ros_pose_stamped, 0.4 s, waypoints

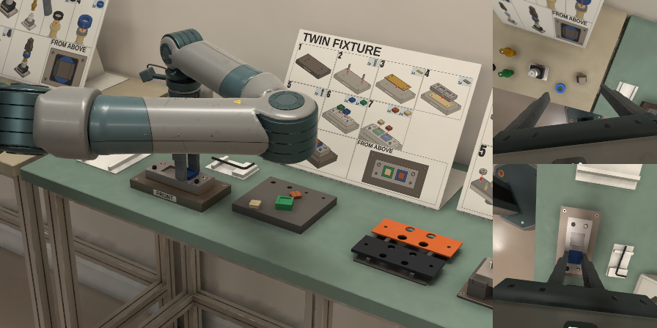R 358 -437 53, 0 0 -100, 91 -42 0, 31. L 672 37 284, 0 0 -100, 0 -100 0, 128. Camera -1098 -820 817, 88 16 -45, 17 -98 -1
right_pose: {position: {x: 0.3578, y: -0.4366, z: 0.0535}, orientation: {x: -0.843, y: -0.538, z: 0.001, w: 0.001}}
right_gripper: {position: 0.0311}
left_pose: {position: {x: 0.6719, y: 0.0368, z: 0.2836}, orientation: {x: -1.000, y: 0.000, z: 0.001, w: 0.001}}
left_gripper: {position: 0.1280}

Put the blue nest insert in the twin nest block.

right_pose: {position: {x: 0.3579, y: -0.4367, z: 0.0526}, orientation: {x: -0.843, y: -0.538, z: -0.001, w: 0.001}}
right_gripper: {position: 0.0461}
left_pose: {position: {x: 0.6723, y: 0.0371, z: 0.2838}, orientation: {x: -1.000, y: 0.000, z: 0.000, w: 0.001}}
